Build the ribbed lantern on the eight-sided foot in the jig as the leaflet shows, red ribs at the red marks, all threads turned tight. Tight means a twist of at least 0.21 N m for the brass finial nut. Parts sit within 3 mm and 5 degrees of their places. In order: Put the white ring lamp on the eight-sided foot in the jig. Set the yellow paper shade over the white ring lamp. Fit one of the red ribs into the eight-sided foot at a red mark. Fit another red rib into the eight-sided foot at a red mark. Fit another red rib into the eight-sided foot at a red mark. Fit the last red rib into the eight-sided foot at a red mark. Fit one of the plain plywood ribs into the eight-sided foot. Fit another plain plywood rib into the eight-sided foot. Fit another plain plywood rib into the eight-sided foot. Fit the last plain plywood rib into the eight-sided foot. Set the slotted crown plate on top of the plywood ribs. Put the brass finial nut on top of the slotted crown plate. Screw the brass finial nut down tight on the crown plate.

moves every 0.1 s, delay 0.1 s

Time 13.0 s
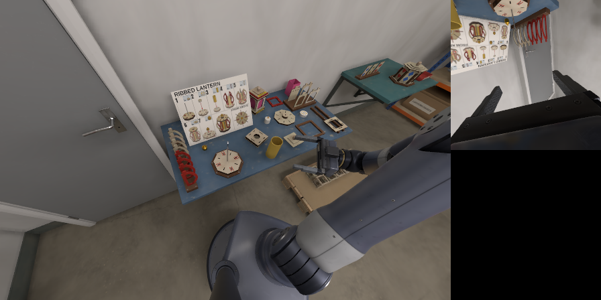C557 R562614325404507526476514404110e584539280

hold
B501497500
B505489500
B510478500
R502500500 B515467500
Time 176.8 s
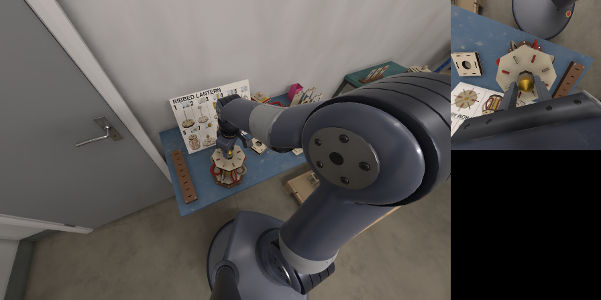C557 R503631335500600500458500409037e534527271

R500499500500446501500
R501500500500446501500
R501500499500446500500
R501499499500447500500
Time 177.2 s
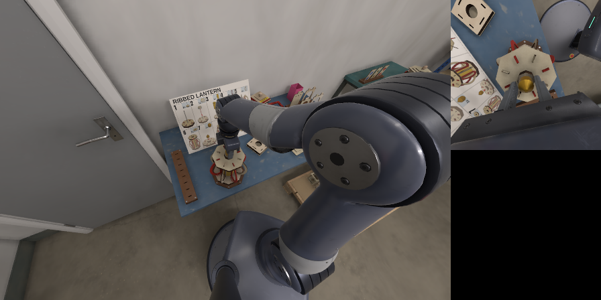C557 R503631335500600500536500407037e534527271

R501499500499446500500
R501500500499446501500
R501500499500446501500
R501499499500446500500
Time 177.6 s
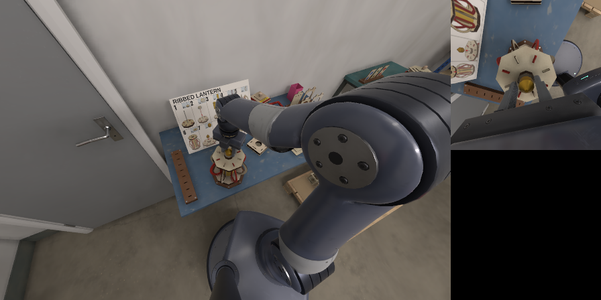C557 R503632335500600500592500462037e534527271

R501499499500447500500
R501500500499446500500
R501500499499446501500
R501499499500446501500
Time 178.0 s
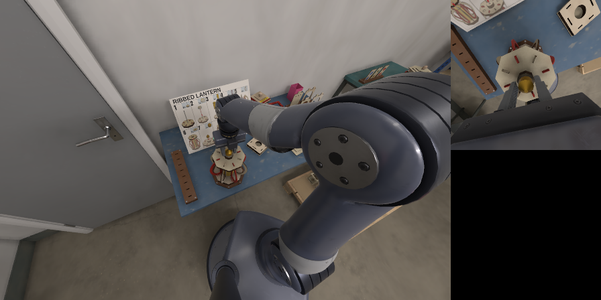C557 R503631335501600500592500540037e534527271

R501499499500448501500
R501500500500458500500
R501500500500469500500
R501499499500483500500
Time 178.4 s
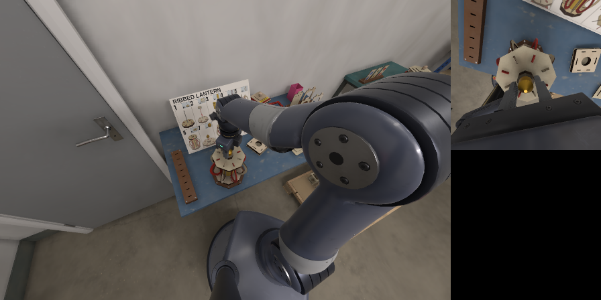C557 R503632335500600500546500589037e534527271

R501499499
hold
R500500500500500500463
hold
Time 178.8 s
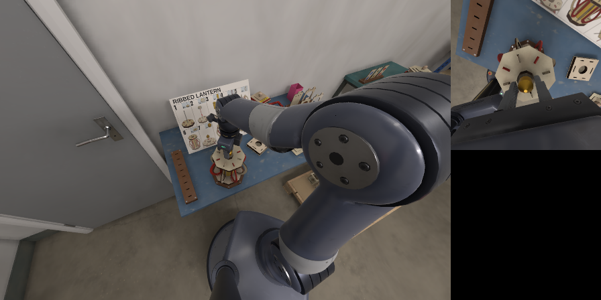C557 R503631335500600500537500593037e534527271

hold
hold
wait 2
R501499499500514500500
R501500499500530500500
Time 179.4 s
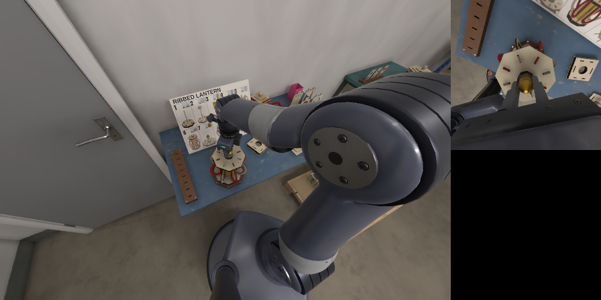C557 R502631335501600500537500593029e534527271

R501500499500543500500
R501500499501551500500
R501500499501554499500
R501500499500555499500
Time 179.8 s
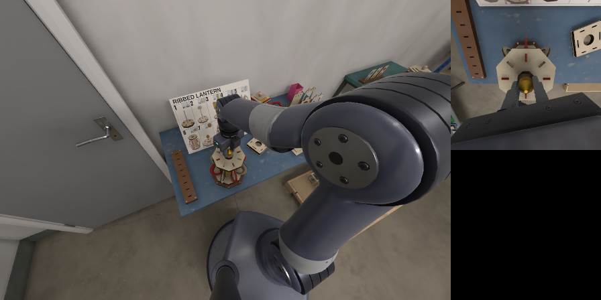C557 R502632335500600500582500557029e534527271

R501500499500556499500
R501500499500556499500
R501500499500555499500
R501500499500553499500
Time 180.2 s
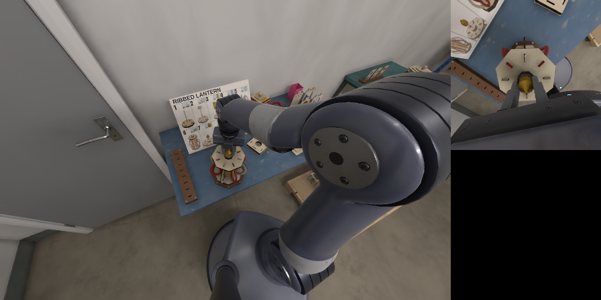C557 R502632335500600500598500478029e534527271

R501500499500544499500
R501500499500533499500
R501500499500518499500
hold
